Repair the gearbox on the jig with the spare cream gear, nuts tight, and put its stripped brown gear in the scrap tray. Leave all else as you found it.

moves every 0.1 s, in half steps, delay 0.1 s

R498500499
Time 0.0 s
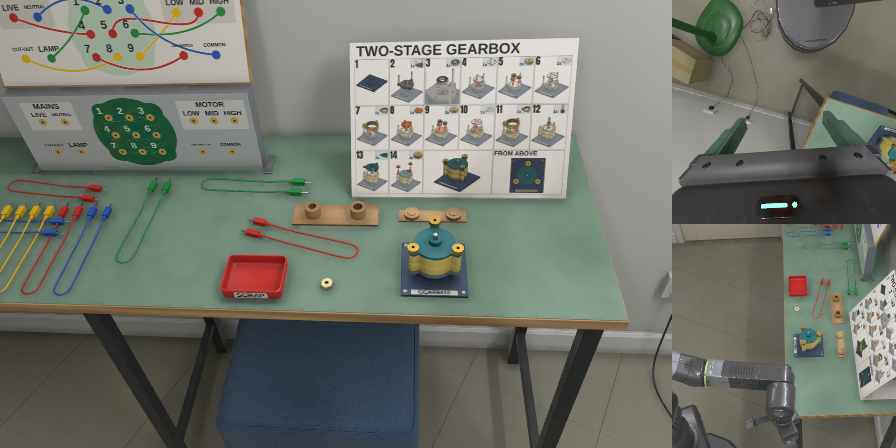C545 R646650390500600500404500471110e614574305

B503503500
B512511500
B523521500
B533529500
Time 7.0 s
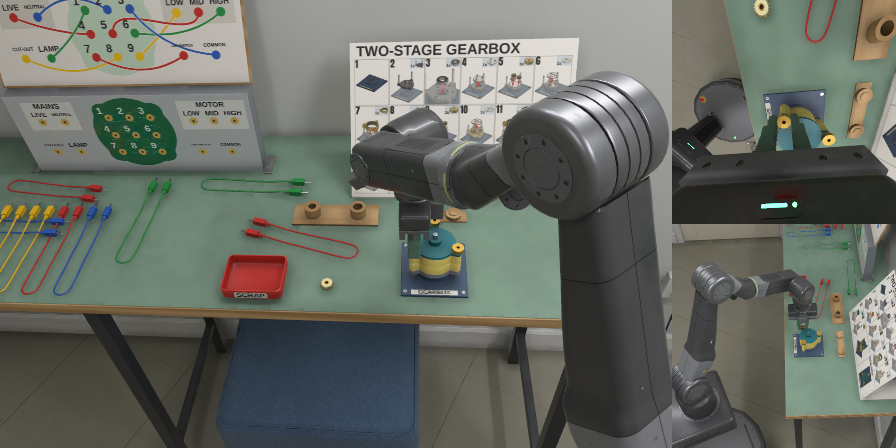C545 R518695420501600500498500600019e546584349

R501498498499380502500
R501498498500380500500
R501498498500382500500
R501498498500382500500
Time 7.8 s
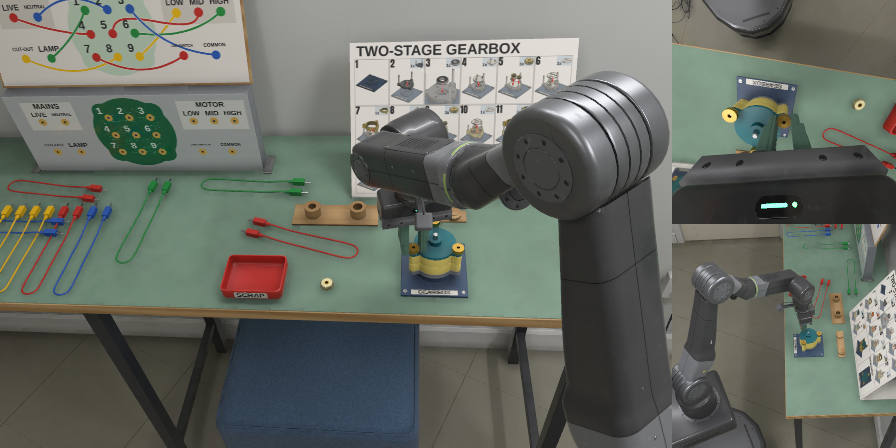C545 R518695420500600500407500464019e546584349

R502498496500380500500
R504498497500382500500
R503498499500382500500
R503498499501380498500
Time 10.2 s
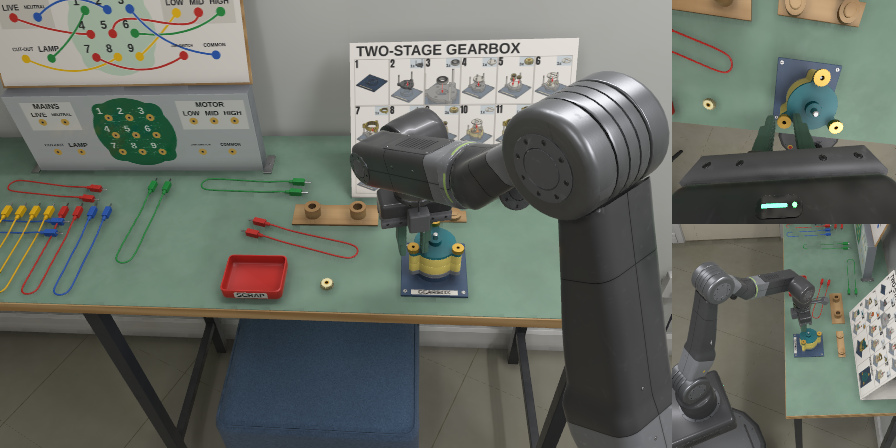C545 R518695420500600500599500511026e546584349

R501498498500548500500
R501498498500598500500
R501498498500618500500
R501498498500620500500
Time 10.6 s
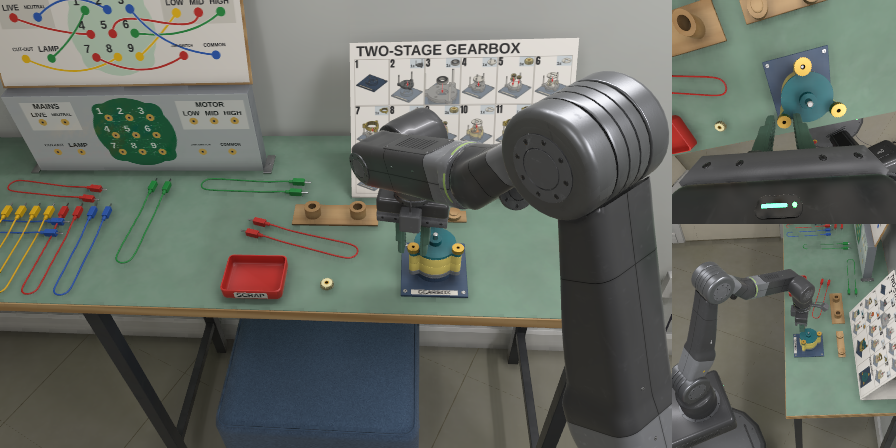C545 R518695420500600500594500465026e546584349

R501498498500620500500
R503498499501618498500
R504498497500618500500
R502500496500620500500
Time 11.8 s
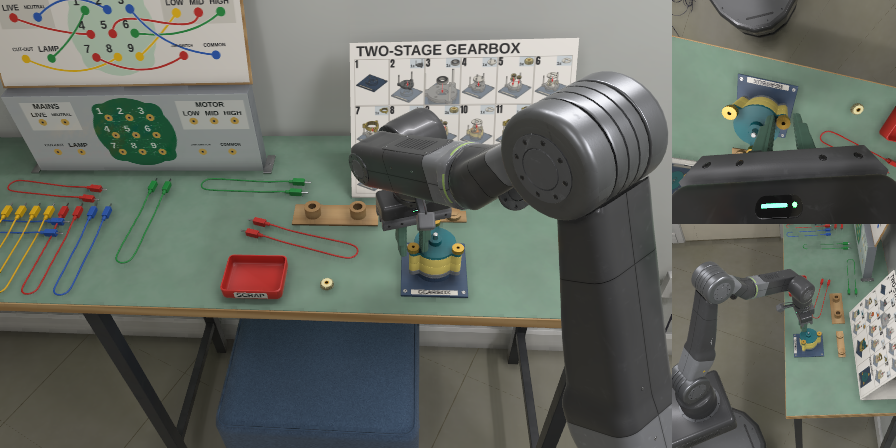C545 R518695420500600500400500492026e546584349

R501498498500618500500
R503498499502618501500
R503498499502620501500
R502498496500620500500
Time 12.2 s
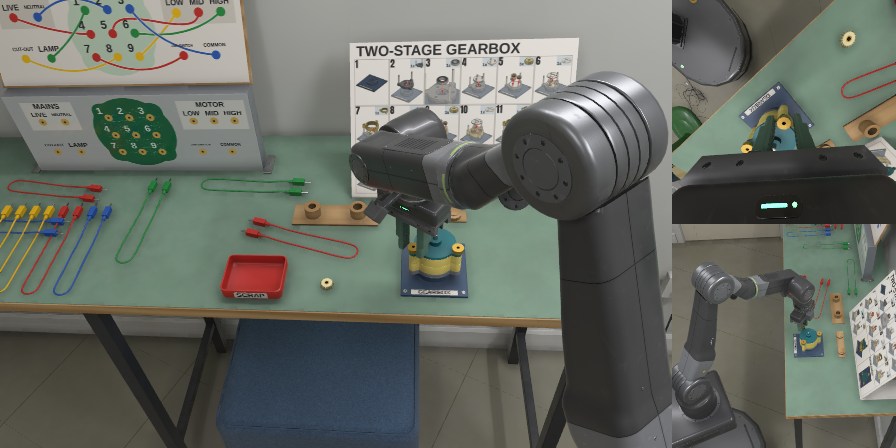C545 R518695420500600500431500573026e546584349

R502498496500620500500
R501500498500618500500
R501500498502618501500
R501498498502612501474
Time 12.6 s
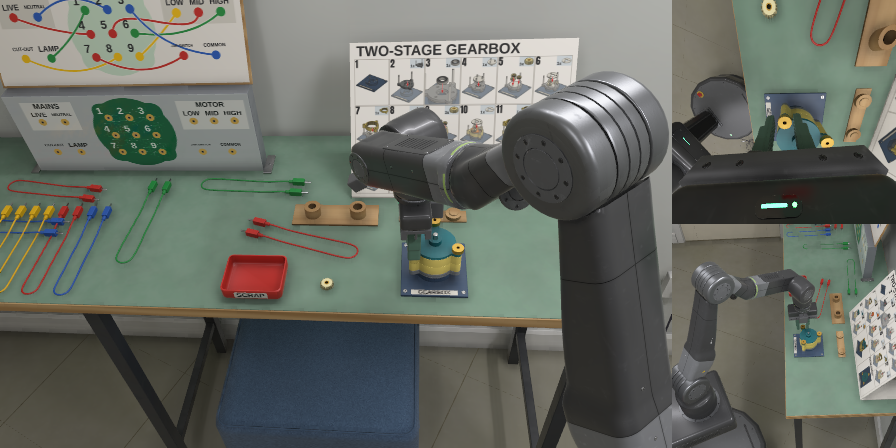C545 R518695420500600500514500599026e546584349

R501498498500570500500
R501498498500524500500
hold
hold
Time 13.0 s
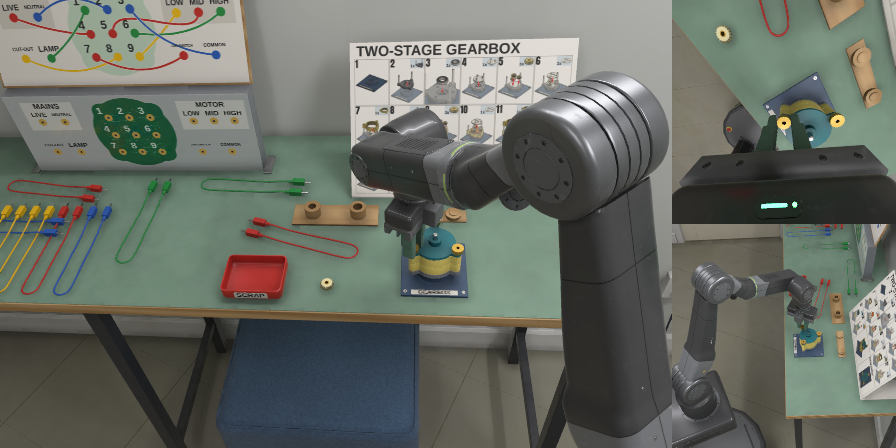C545 R518695420500600500553500585019e546584349

R501498498500500500500
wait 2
R501498498500450500500
R501498498500400500500
R501498498500382500500
R501498498500382500500
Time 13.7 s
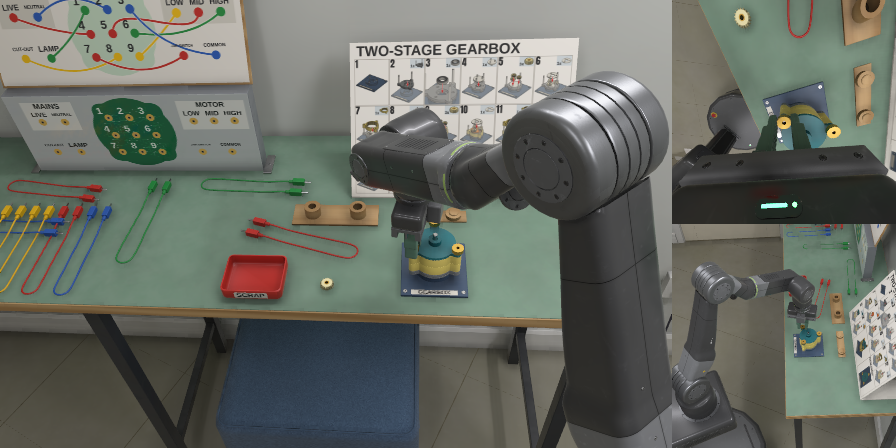C545 R518695420500600500509500600019e546584349

R501498498500380500500
R501498498500380500500
R501498498500382500500
R501498498500382500500
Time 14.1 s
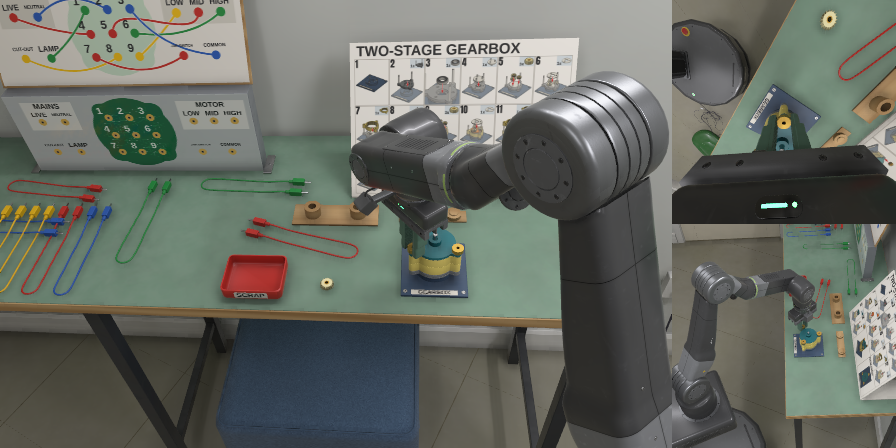C545 R518695420500600500427500569019e546584349

R501498498500380500500
R501498498500380500500
R501498498500380500500
R501498498500380500500
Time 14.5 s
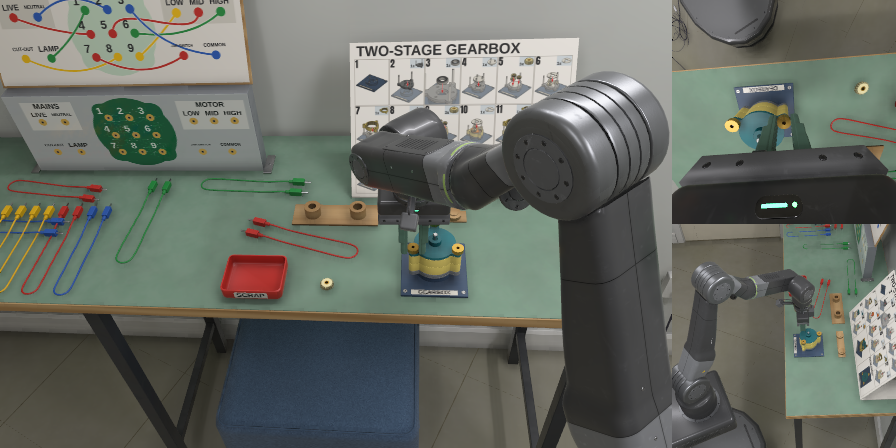C545 R518695420500600500400500497019e546584349

R501498498500380500500
R501498498500382500500
R501498498500382500500
R501498498500380500500
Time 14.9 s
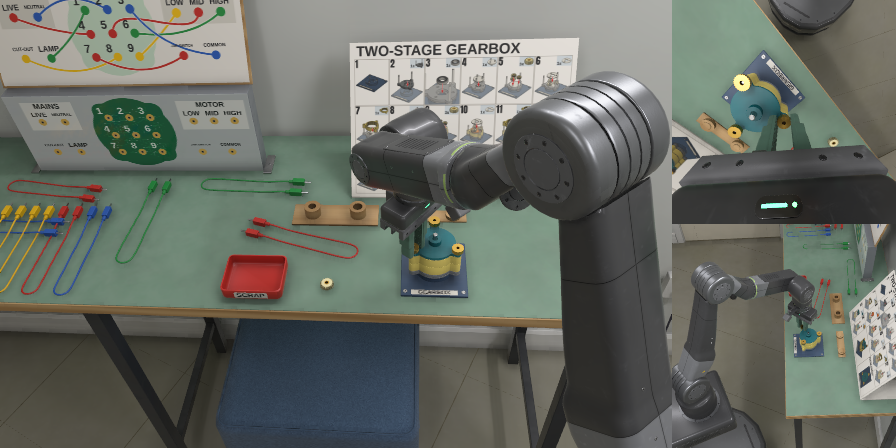C545 R518695420500600500440500420019e546584349

R501498498500380500500
R501498498500380500500
R501498498500380500500
R501498498500382500500
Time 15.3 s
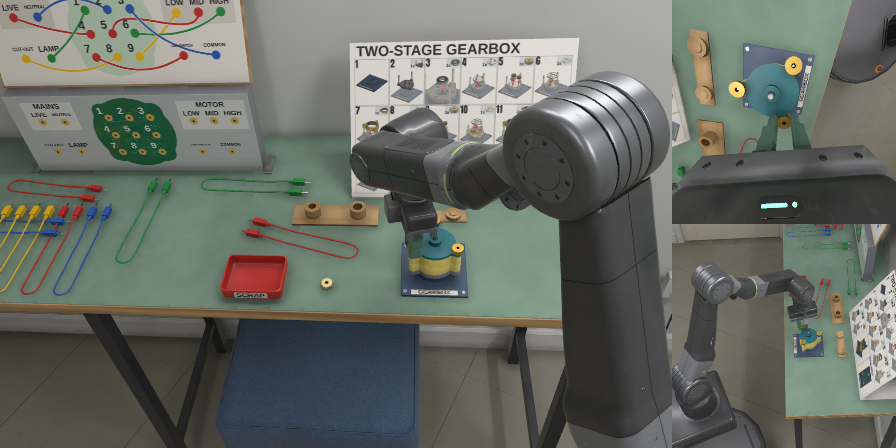C545 R518695420500600500525500403019e546584349

R501498498500382500500
R501498498500380500500
R502498496500380500500
R502498496500390500514
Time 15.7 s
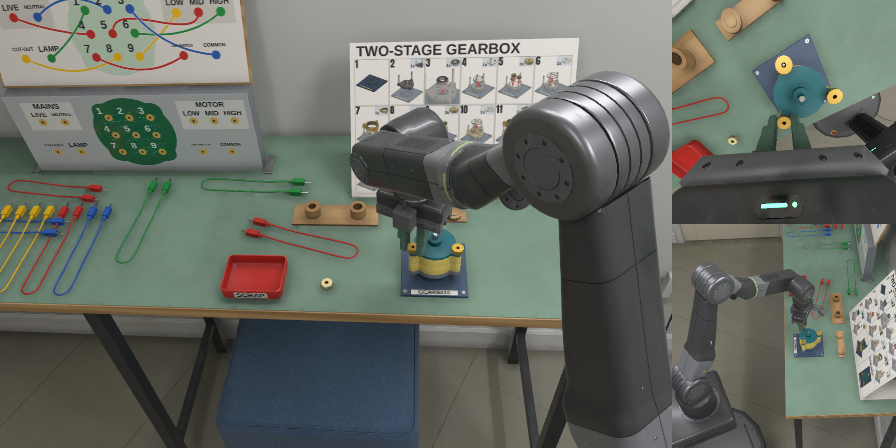C545 R518695420500600500595500470019e546584349

R501498498500430500507
hold
R501498498500496500500
hold
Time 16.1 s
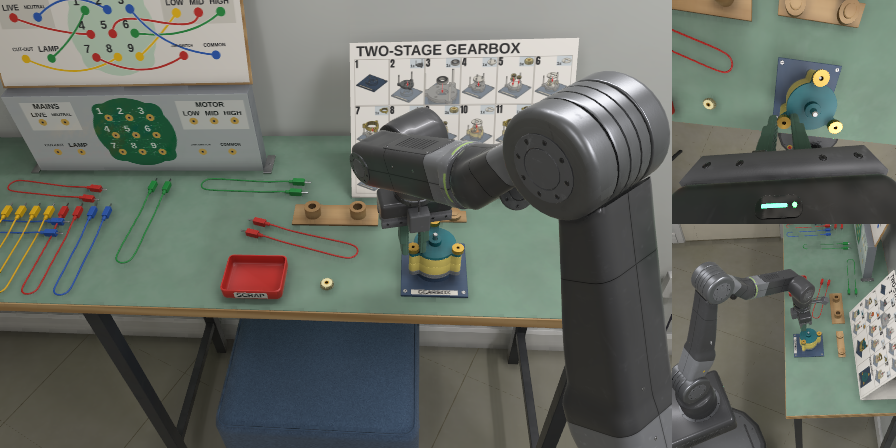C545 R518695420500600500599500512020e546584349

hold
hold
hold
R501498498500550500500
R501498498500600500500
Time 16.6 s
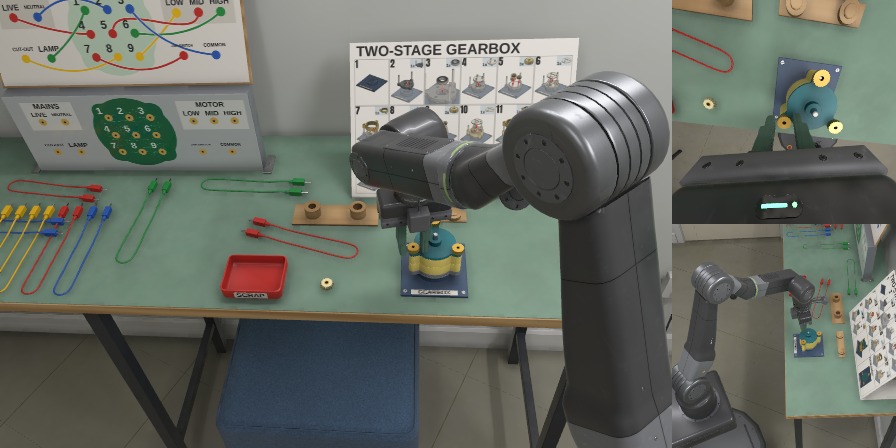C545 R518694420500600500600500497026e546584349

R501498498500618500500
R501500498500620500500
R501500498500620500500
R502498496500618500500
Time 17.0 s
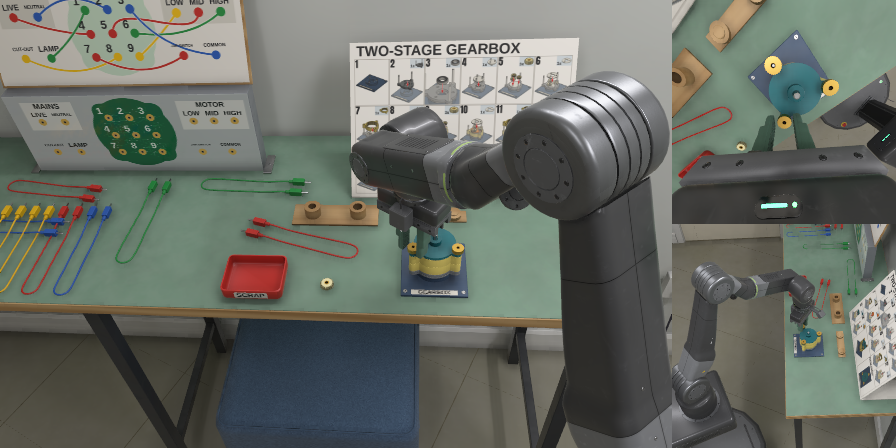C545 R518695420500600500560500420026e546584349

R504498497500618500500
R503498499500620500500
R501498498500620500500
R501498498500620500500
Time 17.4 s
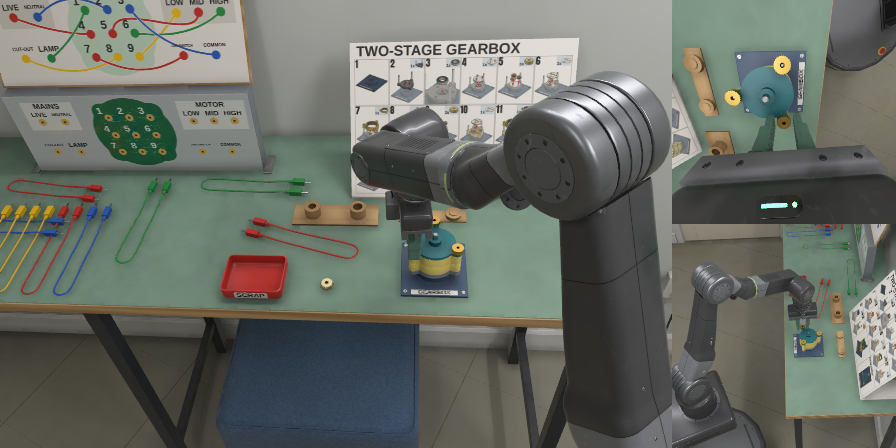C545 R518694420500600500486500401026e546584349

R501498498500620500500
R501500498500618500500
R501500498500618500500
R501498498500620500500
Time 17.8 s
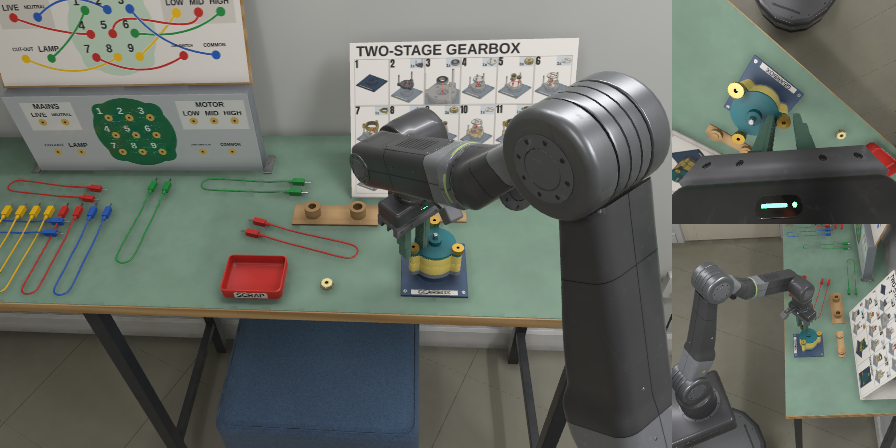C545 R518695420500600500409500459026e546584349

R501498498500620500500
R501498498500620500500
R501498498499618502500
R501498498500618500500
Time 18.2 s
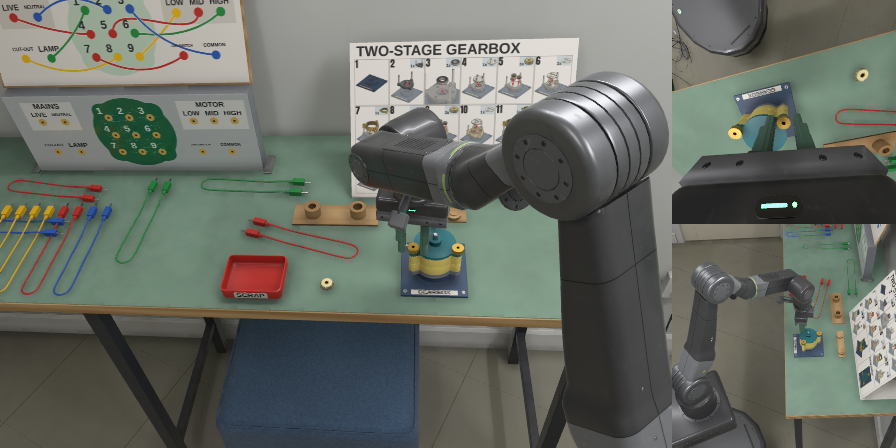C545 R518694420500600500407500536026e546584349

R503498499500620500500
R501500498502620501500
R501498498502620501500
R501498498500618500500
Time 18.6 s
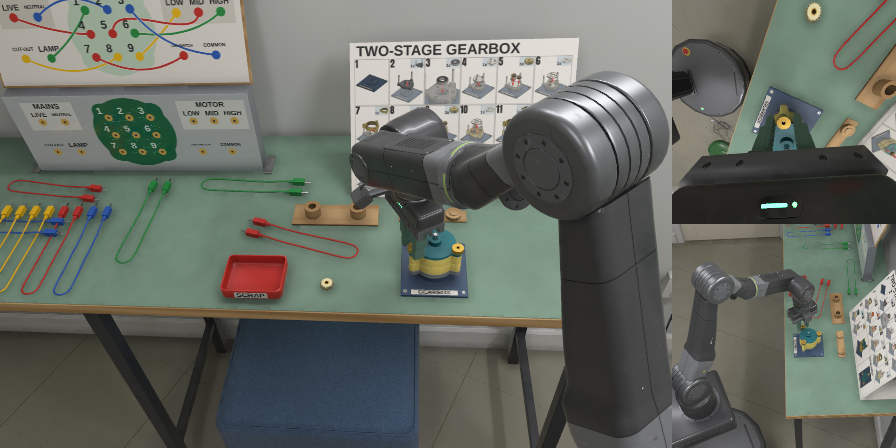C545 R518695420500600500470500595026e546584349

R501498498500618500500
R501500498500612500474
R502498496500570500500
R503498499500524500500
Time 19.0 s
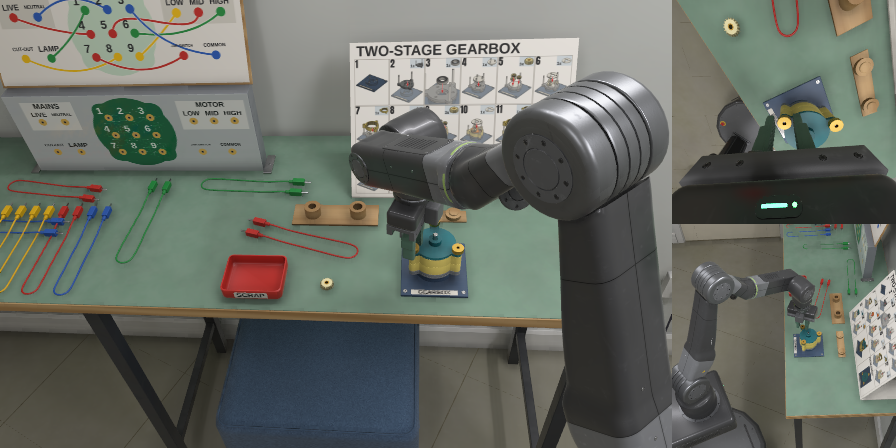C545 R518695420500600500552500585020e546584349

hold
hold
hold
R501498498502450501500
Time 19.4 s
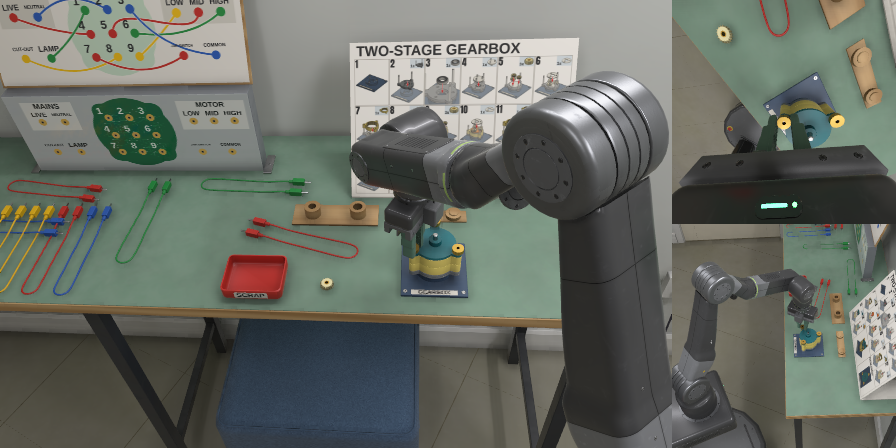C545 R518694420500600499553501585019e546584349

R501498498502400501500
R501498498502382501500
R501498498500382500500
R501498498500382500500
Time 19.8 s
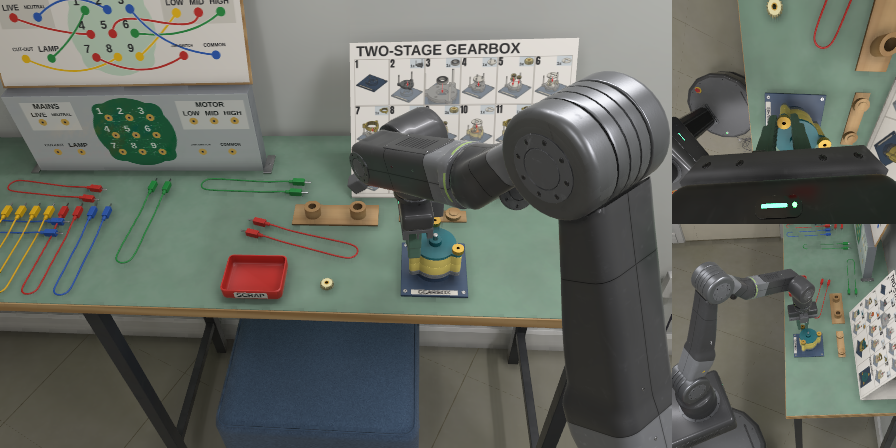C545 R518694420500600500486500599019e546584349

R501498498502380501500
R501498498502380501500
R501498498500380500500
R501498498500380500500
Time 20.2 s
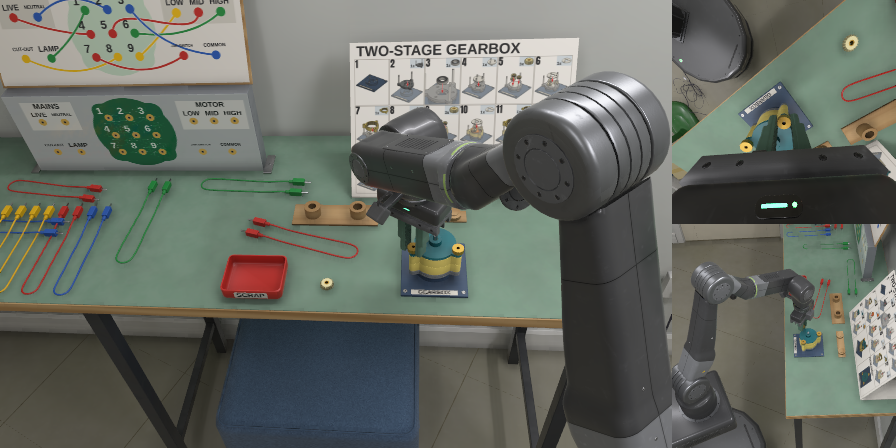C545 R518694420501600500409501541019e546584349

R501498498499382502500
R501498498499382502500
R501498498499380502500
R501500498500380500500
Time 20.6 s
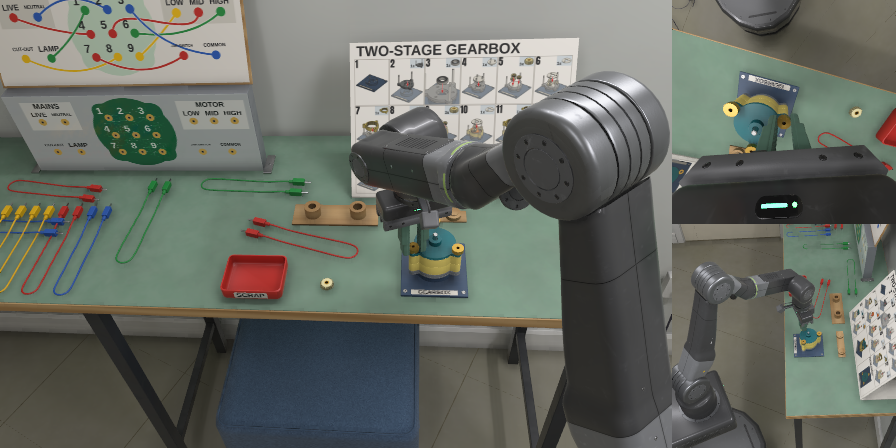C545 R518694420500600500406500465019e546584349

R501500498500380500500
R501498498499380502500
R501498498499382502500
R501498498500382500500
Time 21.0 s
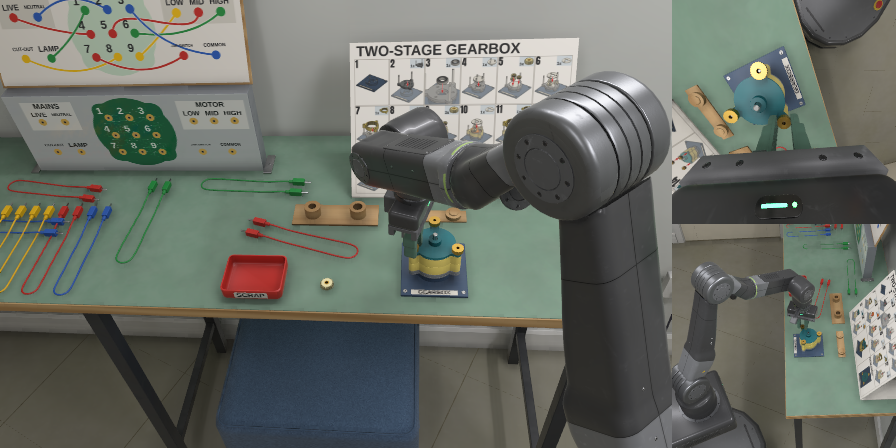C545 R518694420500600500470500405019e546584349

R501500498500380500500
R501498498500380500500
R502498496500380500500
R502498496500380500500
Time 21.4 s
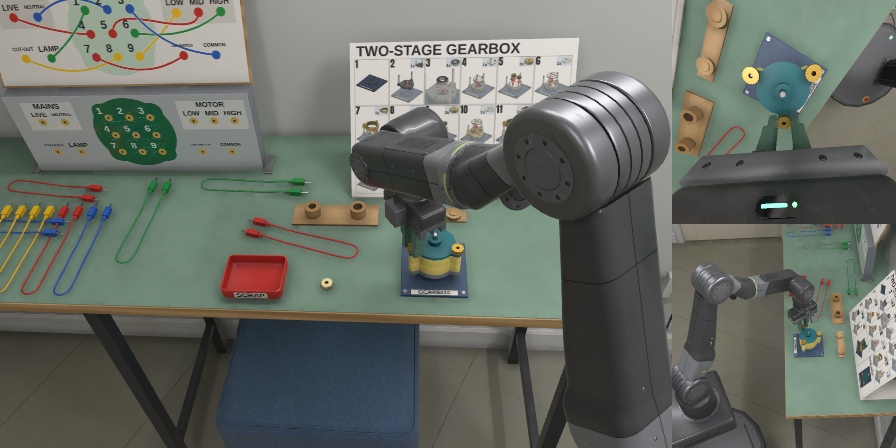C545 R518694420500600500556500417019e546584349

R501498498500382500500
R501498498498382499500
R501498498500388500514
R501498498500430500508
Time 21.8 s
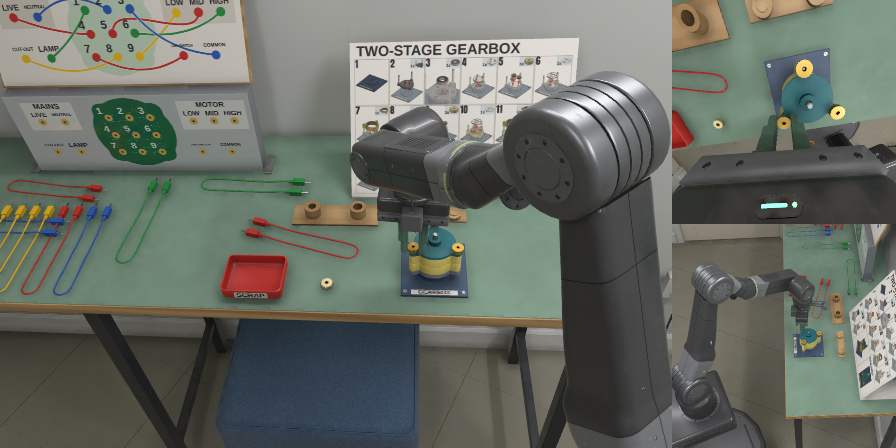C545 R518694420500600500600500501019e546584349

R501498498500476500500
hold
hold
hold
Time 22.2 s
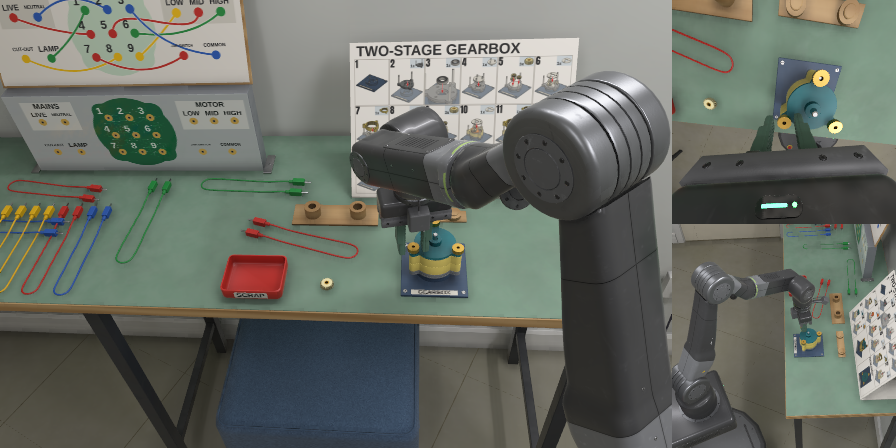C545 R518694420500600500599500512027e546584349

hold
hold
R502500496500550500500
R502500496500600500500
R501498498500616500500
